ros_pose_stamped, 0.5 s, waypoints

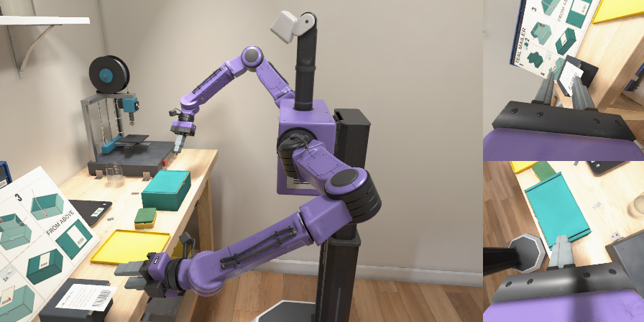R 556 -184 167, 16 57 -81, 96 -26 1, 0. L 460 560 134, 95 -17 -26, -29 -20 -93, 36. Base. Camera 121 1158 670, 11 -92 -37, -99 -12 -1
right_pose: {position: {x: 0.5562, y: -0.1841, z: 0.1671}, orientation: {x: -0.755, y: -0.577, z: -0.249, w: 0.185}}
right_gripper: {position: 0.0000}
left_pose: {position: {x: 0.4599, y: 0.5603, z: 0.1340}, orientation: {x: -0.583, y: 0.540, z: -0.511, w: 0.328}}
left_gripper: {position: 0.0365}
base: {forward: 0.0000, left: 0.0000, turn_left: 0.000}

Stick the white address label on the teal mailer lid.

right_pose: {position: {x: 0.5577, y: -0.1847, z: 0.1657}, orientation: {x: -0.755, y: -0.581, z: -0.242, w: 0.184}}
left_pose: {position: {x: 0.4564, y: 0.5842, z: 0.1204}, orientation: {x: -0.527, y: 0.622, z: -0.477, w: 0.328}}
